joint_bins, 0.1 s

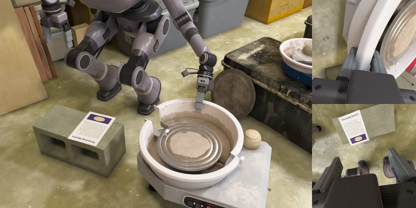R joints 80 -4 -73 66 -106 102 -112, 468 45 646, 0 0 -100, 0 -100 0, 94. L joints -28 14 47 90 59 -50 42, 248 571 363, 63 12 -76, 75 15 65, 30. Torso joints 67. Camera 1287 916 1216, -70 -37 -61, -47 88 0

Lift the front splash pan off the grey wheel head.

128 128 128 128 128 128 128 255 129 129 128 127 128 128 128 1 128
